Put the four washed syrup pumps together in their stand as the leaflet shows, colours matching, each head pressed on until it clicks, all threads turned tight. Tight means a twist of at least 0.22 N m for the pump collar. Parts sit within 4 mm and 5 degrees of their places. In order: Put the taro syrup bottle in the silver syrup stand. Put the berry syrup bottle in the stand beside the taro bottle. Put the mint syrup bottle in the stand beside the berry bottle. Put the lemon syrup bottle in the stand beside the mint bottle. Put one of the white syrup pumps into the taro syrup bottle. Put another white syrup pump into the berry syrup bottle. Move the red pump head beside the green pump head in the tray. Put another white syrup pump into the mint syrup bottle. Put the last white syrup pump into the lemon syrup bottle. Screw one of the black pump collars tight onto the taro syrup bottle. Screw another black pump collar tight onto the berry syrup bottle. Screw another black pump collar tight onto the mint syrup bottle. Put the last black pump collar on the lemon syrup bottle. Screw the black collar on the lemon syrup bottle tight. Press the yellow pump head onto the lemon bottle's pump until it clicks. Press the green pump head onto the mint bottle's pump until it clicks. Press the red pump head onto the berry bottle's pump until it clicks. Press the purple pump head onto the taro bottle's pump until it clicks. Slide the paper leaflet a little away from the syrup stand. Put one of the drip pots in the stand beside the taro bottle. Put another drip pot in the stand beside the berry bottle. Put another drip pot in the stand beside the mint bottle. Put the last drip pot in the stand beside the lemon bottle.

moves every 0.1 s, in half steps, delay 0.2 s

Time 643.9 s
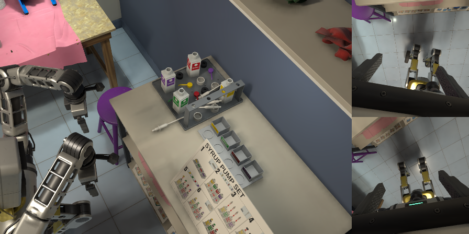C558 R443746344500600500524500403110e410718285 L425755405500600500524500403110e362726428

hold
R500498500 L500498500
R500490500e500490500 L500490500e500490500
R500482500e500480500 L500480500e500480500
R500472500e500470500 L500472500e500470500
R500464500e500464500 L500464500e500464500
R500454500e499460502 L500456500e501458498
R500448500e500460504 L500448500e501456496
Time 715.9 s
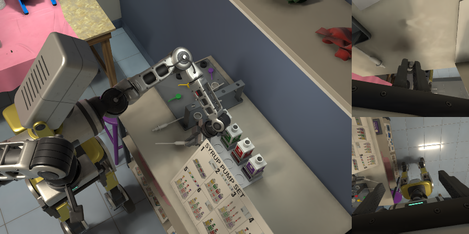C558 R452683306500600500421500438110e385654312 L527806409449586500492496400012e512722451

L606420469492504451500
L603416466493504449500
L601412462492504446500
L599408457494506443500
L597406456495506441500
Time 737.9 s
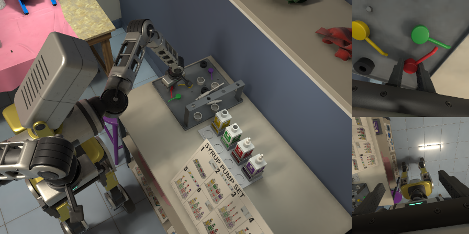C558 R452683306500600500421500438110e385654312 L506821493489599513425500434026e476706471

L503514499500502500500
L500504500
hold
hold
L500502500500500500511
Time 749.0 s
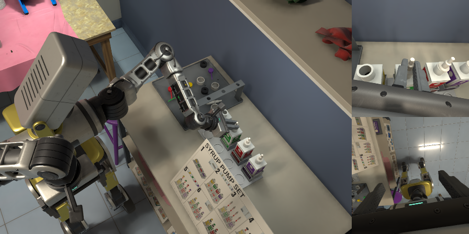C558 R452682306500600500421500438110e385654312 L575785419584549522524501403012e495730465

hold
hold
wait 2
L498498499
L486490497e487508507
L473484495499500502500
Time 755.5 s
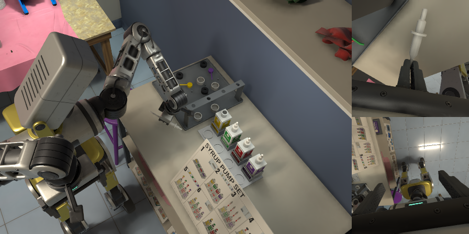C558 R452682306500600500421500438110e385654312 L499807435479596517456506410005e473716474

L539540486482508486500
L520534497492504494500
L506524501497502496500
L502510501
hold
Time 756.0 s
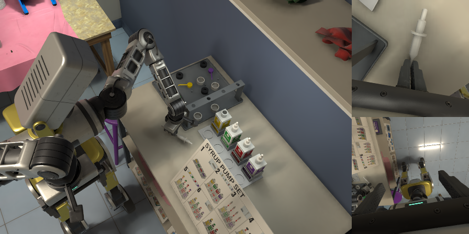C558 R452682306500600500421500438110e385654312 L511820427499600500445500417005e477722473

L500500500
hold
L500504500
L500512500498500499500
L500514500
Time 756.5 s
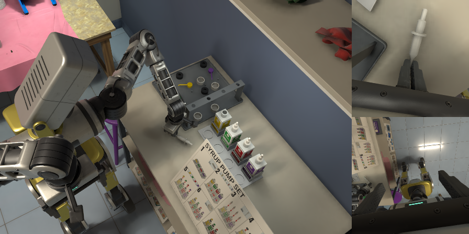C558 R452683306500600500421500438110e385654312 L511821427500600500445500417005e477722473

L500508500
hold
L500502500
hold
L500502500500500500523
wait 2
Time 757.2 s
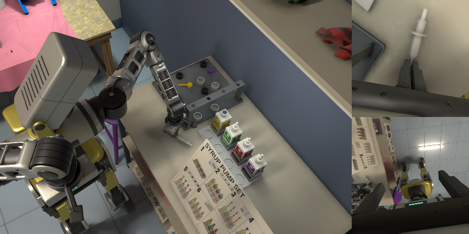C558 R452682306500600500421500438110e385654312 L511823427501600499445500417005e477723473

hold
hold
hold
L500492500
L499478502e485494503
L501468498502500501500e484490505
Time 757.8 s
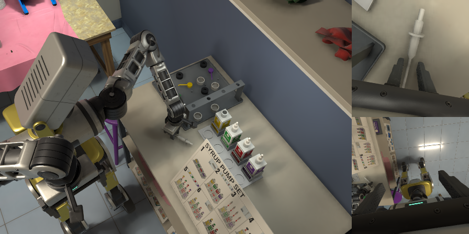C558 R452682306500600500421500438110e385654312 L511824427501600499445500417028e478723473

L501466494504500502500e496492500
L511466483509498509500e527496491
L526466471516498522500e571506476
L546472463523498534500e618516451
L567480458528498546500e648520419
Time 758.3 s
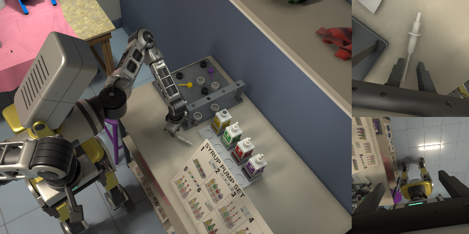C558 R452682306500600500421500438110e385654312 L512816425498600502445501416028e477721473

L575486455530500551500
L574492457530500551500
L559500468527502543500
L543508477522502532500
L522514489515502519500
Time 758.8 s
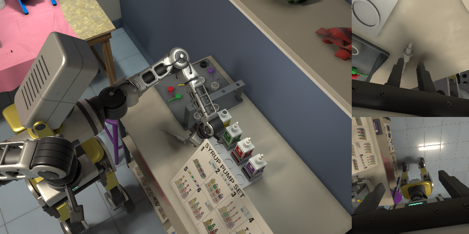C558 R452683306500600500421500438110e385654312 L528811415459588526446499416028e513725450

L499520502
L492518507502500501500
L495508506
L499502502
hold
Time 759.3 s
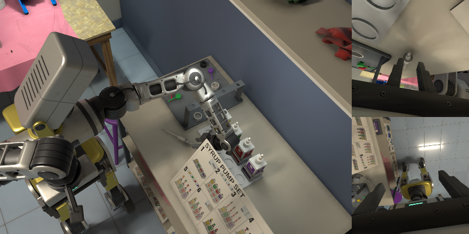C558 R452682306500600500421500438110e385654312 L533814413446576536445500417028e523728434

hold
L491512509
L485524517500498500500
L478534520
L476534519500498500500
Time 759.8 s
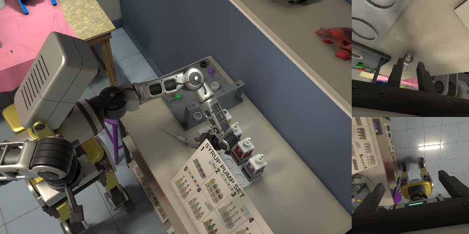C558 R452683306500600500421500438110e385654312 L531816414446576536445500416028e523728434

L478530516
L483522511
L491512504
hold
hold
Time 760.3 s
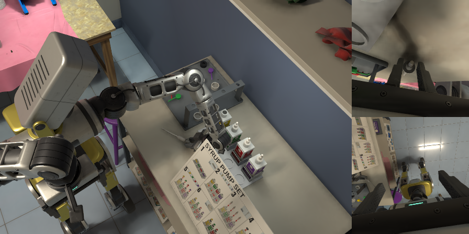C558 R452683306500600500421500438110e385654312 L526824418445576535446500416028e522730435

hold
L500500500500500500472
hold
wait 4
L500492500
L502478501
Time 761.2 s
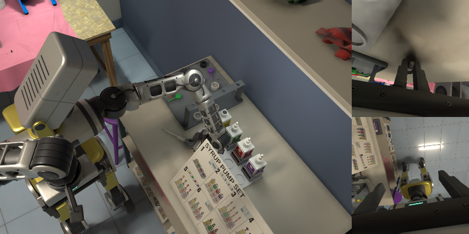C558 R452683306500600500421500438110e385654312 L526824418445576535446500416012e522730435

L507462499504496497500
L516448499513492493500
L529438501521484486500
L540428505526476475500
L544422511523472465500
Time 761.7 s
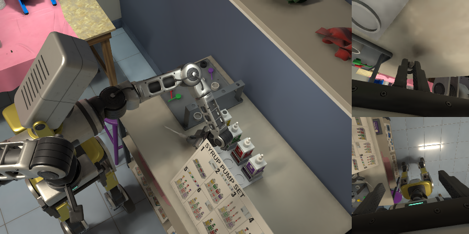C558 R452682306500600500421500438110e385654312 L529815418447576537450507414012e520728438

L543418518518470453500
L541418521512470446500
L540418523508470441500e444504561
L539418525506470440500e448510552
L539418525505470442500e453510543
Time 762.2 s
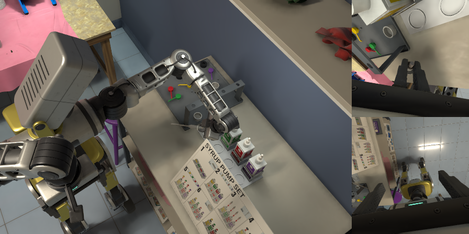C558 R452682306500600500421500438110e385654311 L540794422469587538483535408012e512725450

L541416526503470441500e459498535
L541416526503470441500e464484531
Re498498499 L540416527503470441500e467470524
L543416527503470441500e470462518
L544416527501470442500e474466516
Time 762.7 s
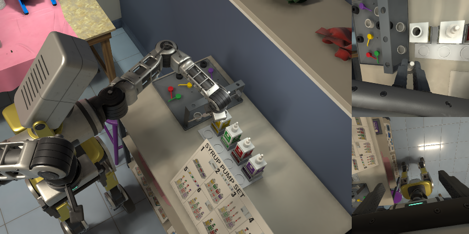C558 R452682306500600500421500438110e385653311 L551771429509592538530534411012e500725462

L546418528501472442500e477478513
L543426529500474444500
L541440526500476448500
L531464518500482462500
L515498510501492480500
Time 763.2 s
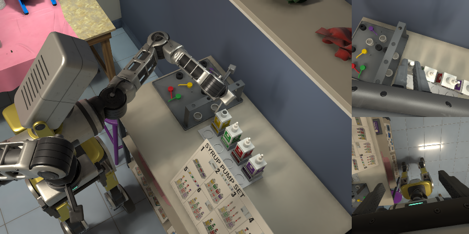C558 R452683306500600500421500438110e385654311 L562750436544577546564509424012e493718466

L503514504501498494500
L500510500
L500504500
hold
hold
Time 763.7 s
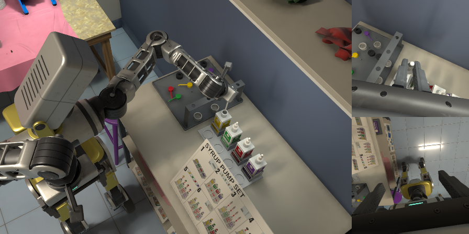C558 R452682306500600500421500438110e385654311 L565749438551571549569500428012e492718467

L500516500
L499534502501500498500
L500554500
L500568500
L501572498
L500568500
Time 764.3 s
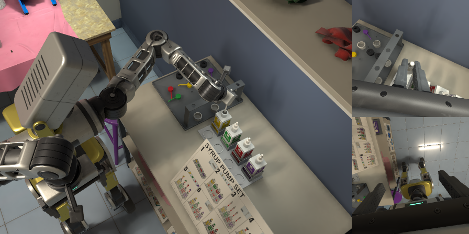C558 R452682306500600500421500438110e385654311 L565756438551570549570500428012e491717467

L500552500
L500536500
L498518499
hold
L500500500
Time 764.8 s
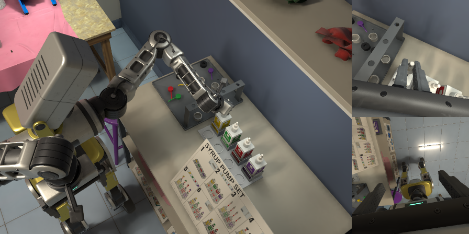C558 R452682306500600500421500438110e385654311 L565771438551570549569500428012e493717466

hold
L500502500
L500514500e503508499
L502528501
L503538499
L500542500
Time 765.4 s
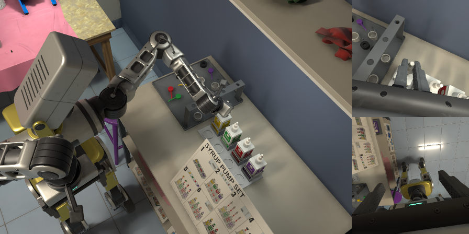C558 R452682306500600500421500438110e385654311 L565774438551570549570500428012e493717466

L500538500
L500530500
L500522500
L500516500
L500510500
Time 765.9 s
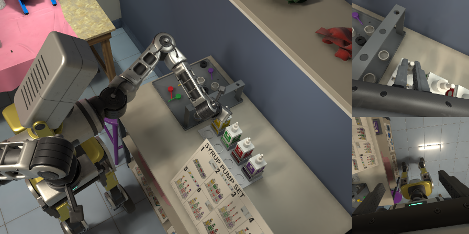C558 R452683306500600500421500438110e385653311 L566784438551570549569500428012e496718464

hold
hold
hold
L500502500500500500534
hold
hold
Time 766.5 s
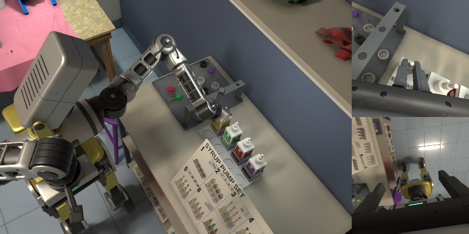C558 R452683306500600500421500438110e385653311 L566785438551570549570500428012e497718464

hold
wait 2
L496494495
L486482488
L476470485496496500500
L468464492492488498500
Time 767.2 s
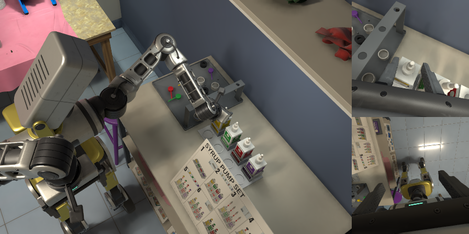C558 R452682306500600500421500438110e385653311 L565785438551570549570500428046e497718464

L463466510486476497500
L461474536478460495500
L463490559473448495500e454512524
L471506573471442496500e451518524
L478518581468440497500
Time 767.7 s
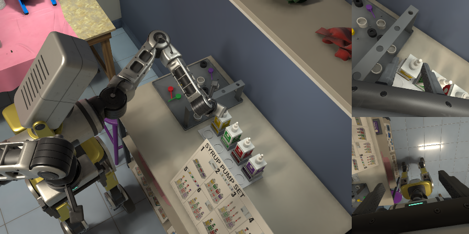C558 R452683306500600500421500438110e385653311 L557777439544574550581491442046e490718467

L484526584468438497500
L486534583468438497500
L487538581468438497500
L491542579467438499500
L493548575468438497500e487534503
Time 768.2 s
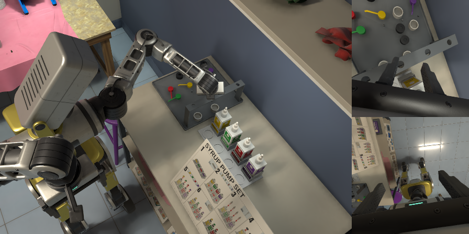C558 R452682306500600500421500438110e385654311 L551782460520587544598479498046e479722472

L495552571468440497500e496536500
L498556569468440497500e505538496
L500558565468442497500
L502560562471444496500
L502556553475452496500
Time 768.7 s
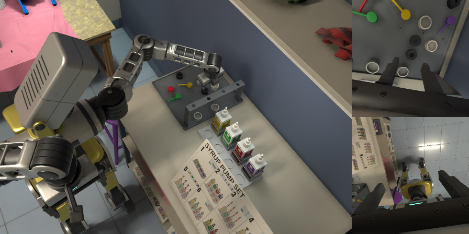C558 R452683306500600500421500438110e385654311 L549795480502598521581486557046e477730473

L502546539481464497500
L501540525489478499500
L501536512496490500500
L499526502
L500512500
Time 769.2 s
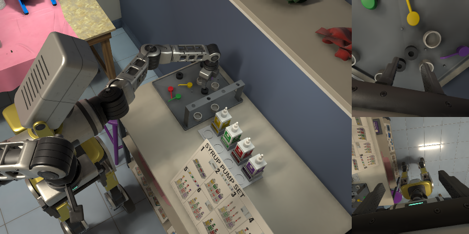C558 R452682306500600500421500438110e385654311 L550809492500600500552500585046e483739469

hold
hold
hold
L500516500
L500534500
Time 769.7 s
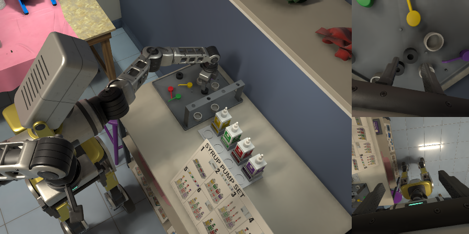C558 R452682306500600500421500438110e385654311 L550812493500600500551500586046e484740468

L500544500
L502546501
L500540500
L500528500
L499514502
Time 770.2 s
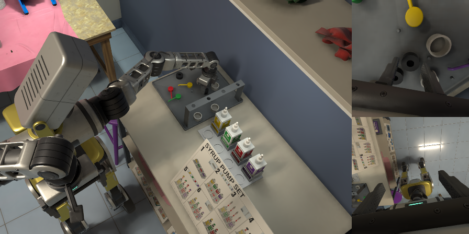C558 R452683306500600500421500438110e385654311 L550822493500600500551500586046e487744466

hold
L500500500
hold
L500500500500500500460
L500500500500500500460
L500500500500500500460
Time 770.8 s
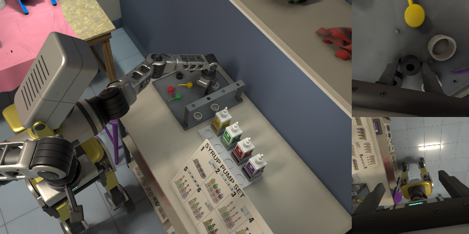C558 R452683306500600500421500438110e385654311 L550825493500600500552500586046e488746465

L500500500500500500490
L500500500500500500490
L500500500500500500490
L500498500
L500484500
L499464497
L501446489500504500500
L507430479500506500500
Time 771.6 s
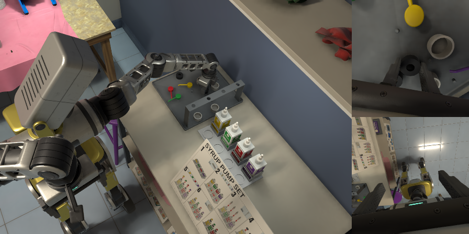C558 R452683306500600500421500438110e385654311 L550822493500600500552500586037e487746465

L513414466500508500500
L517402455501510503500
L520400443501512503500
L525402434499514502500
L531412422499516502500
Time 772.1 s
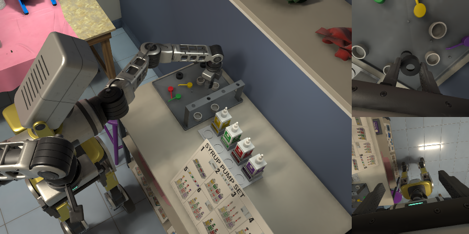C558 R452683306500600500421500438110e385654311 L553800485500600501557499582037e483736470

L537424411499516502500
L542438402499514502500e547490479
L544450397499514502500
L548460394498514499500
L547468391498514499500
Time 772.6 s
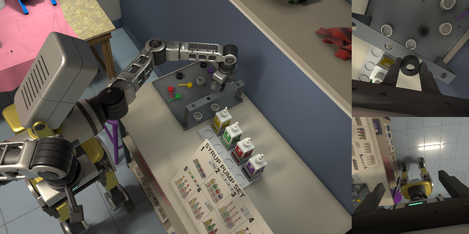C558 R452683306500600500421500438110e385654311 L562780462499600501568500573037e489729468

L548474390498514499500
L547480387498514499500
L547486387499512497500
L547490387501512498500
L545492386500514500500
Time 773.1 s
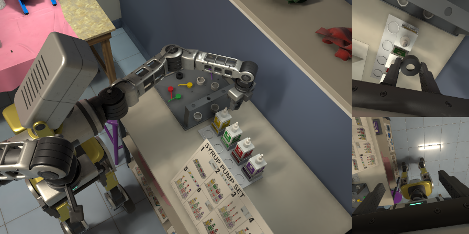C558 R452683306500600500421500438110e385654311 L574772432499600500577501564037e505726457

L545494386500514500500
L547498387499512497500
L546500389499512497500
L542502398500510500500e540486401
L537506411500508500500e528486406
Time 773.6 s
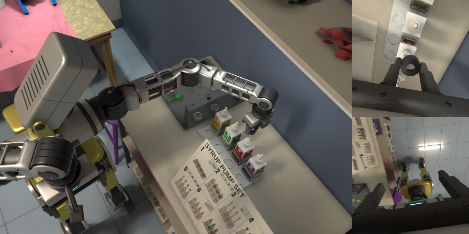C558 R452683306500600500421500438110e385654311 L587771402500600500584500555037e521722437

L530508430499508497500
L521510450
L512516472
L505524491500502500500
L500518500
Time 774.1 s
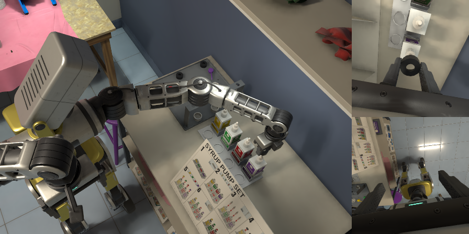C558 R452682306500600500421500438110e385654311 L595773383500600500587500549037e529720414

L500506500
hold
hold
L501514498
L503530499
L503538499
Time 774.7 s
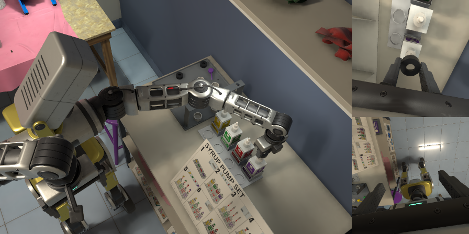C558 R452683306500600500421500438110e385654311 L595776382500600500588500548037e529721412

L502538501
L500534500
L500528500
L500524500
L500520500500504500500
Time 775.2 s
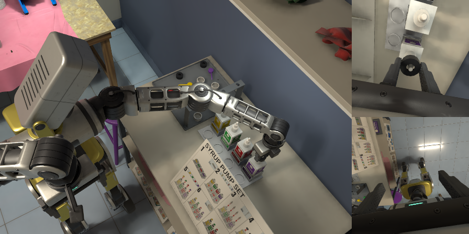C558 R452683306500600500421500438110e385654311 L595785382500600500588500548037e530725411

L500512500500526500500
L500504500500554500500
L500502500500582500500
L500502500500600500500
L500502500500608500500e502496501
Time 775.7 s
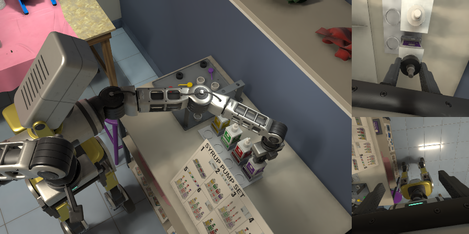C558 R452682306500600500421500438110e385654311 L595789382500600500595500530037e530727410

L500502500500610500500
L500502500500610500500
L500502500500612500500
L502502501500612500500
L502502501500610500500
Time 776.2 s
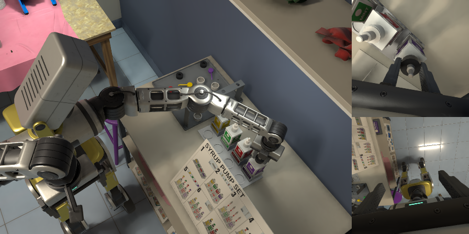C558 R452682306500600500421500438110e385654312 L595789382500600500579500439037e530727411

L501502498500610500500e501496498
L501502498500610500500
L501502498500610500500
L501502498500610500500
L501502498500612500500
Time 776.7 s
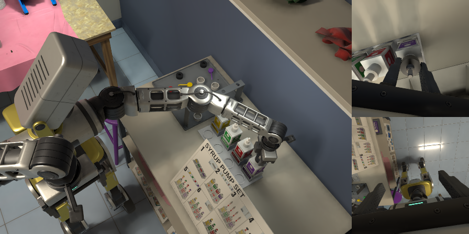C558 R452682306500600500421500438110e385654311 L595789382500600500489500401037e530727411

L501502498500612500500
L500502500500610500500e502496501
L500502500500610500500
L500502500500610500500
L501502498500610500500
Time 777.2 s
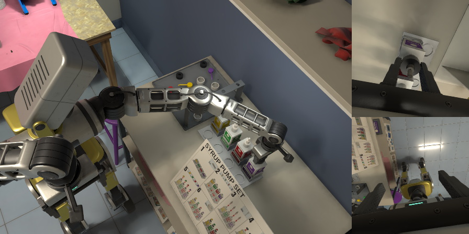C558 R452682306500600500421500438110e385654311 L595789382500600500410500457037e530727410

L501502498500610500500
L501502498500610500500
L500502500500612500500e502496501
L500502500500612500500
L500502500500610500500
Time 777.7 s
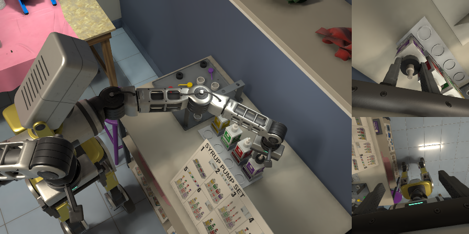C558 R452682306500600500421500438110e385654312 L595789382500600500416500554037e530728411

L500502500500606500500
L500502500500592500500
L503502499500572500500
L503502499500542500500
hold
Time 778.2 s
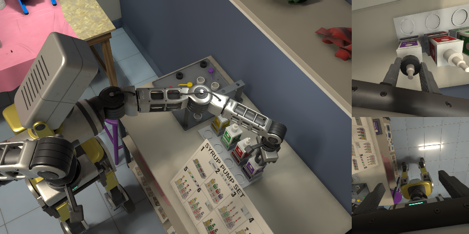C558 R452683306500600500421500438110e385654312 L595789382500600500496500600037e529727411

L500502500
hold
hold
L501502498500500500516
hold
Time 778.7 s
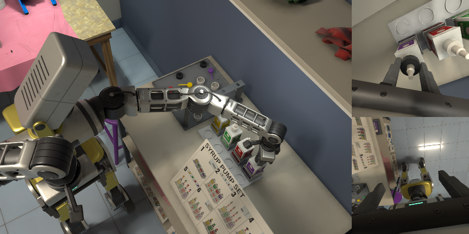C558 R452682306500600500421500438110e385654311 L595789382500600500515500599037e529728411

hold
hold
hold
hold
hold
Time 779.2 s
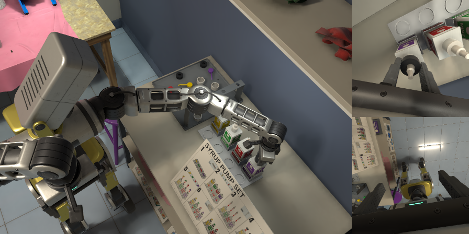C558 R452682306500600500421500438110e385654311 L595789382500600500515500599038e530728411

hold
L499500502500494500500
L501500503500472500500
L502500501500444500500
L500500500500416500500e502494496
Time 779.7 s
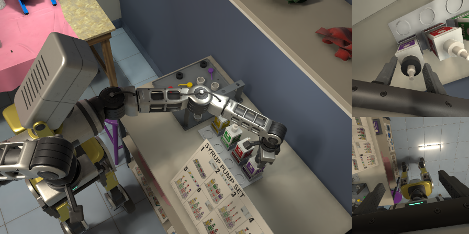C558 R452682306500600500421500438110e385654311 L595790382500600500511500599053e529728411

L498500499500398500500
L500498500500390500500
L500500500500386500500
L500500500500386500500
L500500500500386500500e500496500
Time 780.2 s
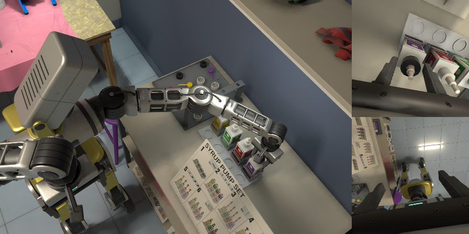C558 R452683306500600500421500438110e385654311 L595789382500600500432500574053e530727410

L500500500500388500500
L500500500500388500500
L500500500500386500500
L500500500500386500500
L499500502500388500500e502494501
